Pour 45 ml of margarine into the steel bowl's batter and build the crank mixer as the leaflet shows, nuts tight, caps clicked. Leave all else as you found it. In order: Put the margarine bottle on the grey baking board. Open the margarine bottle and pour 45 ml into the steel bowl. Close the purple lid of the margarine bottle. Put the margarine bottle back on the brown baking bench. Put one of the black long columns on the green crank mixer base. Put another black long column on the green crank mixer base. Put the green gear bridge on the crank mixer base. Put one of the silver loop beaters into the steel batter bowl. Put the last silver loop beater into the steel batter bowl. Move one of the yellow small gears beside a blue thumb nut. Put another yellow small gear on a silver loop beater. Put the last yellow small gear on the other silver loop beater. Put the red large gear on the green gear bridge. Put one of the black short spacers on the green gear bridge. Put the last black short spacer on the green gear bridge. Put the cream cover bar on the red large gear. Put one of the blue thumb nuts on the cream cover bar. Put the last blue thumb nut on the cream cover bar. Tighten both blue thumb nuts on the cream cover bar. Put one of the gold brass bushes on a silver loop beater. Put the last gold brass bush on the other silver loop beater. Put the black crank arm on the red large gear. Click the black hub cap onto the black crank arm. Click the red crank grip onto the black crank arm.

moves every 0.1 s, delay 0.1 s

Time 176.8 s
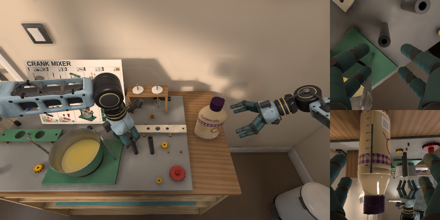C550 R574627340423563508491501400100t518442631i519558631m481558631r481441631e620575261 L467621318500600500571500429040t518528631i519472631m481472631r481528631e398553287 E500550

hold
hold
L498500500
hold
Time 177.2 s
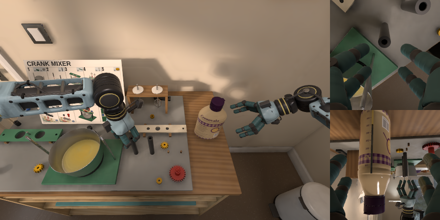C550 R574627340423563508491500400100t518442631i519558631m481558631r481441631e619575261 L467622319500600500571500429040t518528631i519472631m481472631r481528631e398553287 E500550

hold
hold
L500509499
L500519498
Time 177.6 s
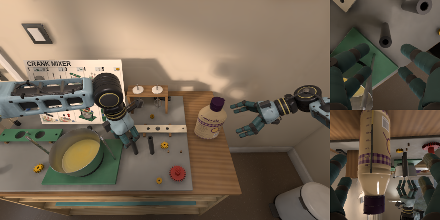C550 R574627340423563508491500400100t518442631i519558631m481558631r481441631e620575261 L467623319500600500571500429040t518528631i519472631m481472631r481528631e398553287 E500550

L500524498
L500522498e504507503
L499514499e504502503
Le503500502
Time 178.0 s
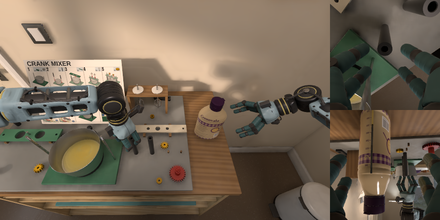C550 R574627340423563508491500400100t518442631i519558631m481558631r481441631e620575261 L467630319500600500571500429040t518528631i519472631m481472631r481528631e400556288 E500550

R500499499 L499501499
hold
hold
Lt500494500i500506500m500506500r500495500
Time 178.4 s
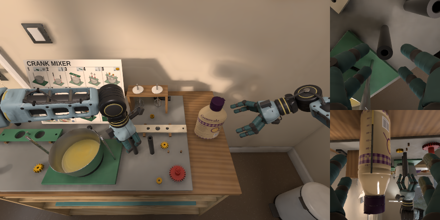C550 R574626340423563508491500400100t518442631i519558631m481558631r481441631e619574261 L467631319500600500571500429040t518528631i519472631m481472631r481528631e400556288 E500550

Lt500488500i500512500m500512500r500488500
Lt500488500i500513500m500512500
Lt500490500i500511500m500511500r500489500
Lt500496499i500507498m500507498r500494498
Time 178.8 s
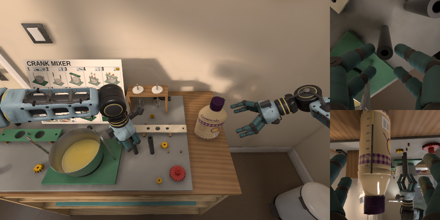C550 R575626340423563508491500400100t518442631i519558631m481558631r481441631e620574261 L467630319500600500571500429017t518516631i519483632m481484631r481516631e400556288 E500550

Lt500492496i500514494m500513494r500488495
Lt500487493i500522489m500519490r500482491
Lt500486494r500484492
L499497499t500485495i500522490r500488495
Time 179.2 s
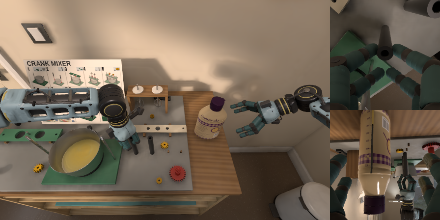C550 R575626340423563508491500400100t518442631i519558631m481558631r481441631e620574261 L467631319500600500571500429014t518515630i519485631m481495627r481507627e400556288 E500550

L499485499t500490497i500515494m500505498r500495498
L499470499t500494499i500510497m500499501r500501501
L499455499t500494498
L500446498t500493498i500511496m500501500r500499500
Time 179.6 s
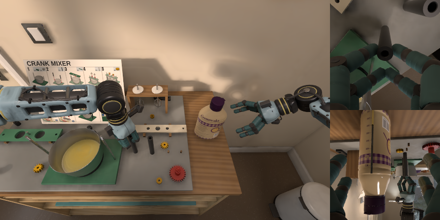C550 R575626340423563508491500400100t518442631i519558631m481558631r481441631e620574261 L467624319500600500571500429015t518516631i519484631m481494628r481507628e398552287 E500550

L500440499t500491496i500514494m500504498r500496498
L499438498t500490496i500516493m500506497r500493497e500474497
L495439497t500488495i500519492m500508496r500492496
L490441494t500487495i500521490m500510495r500490495
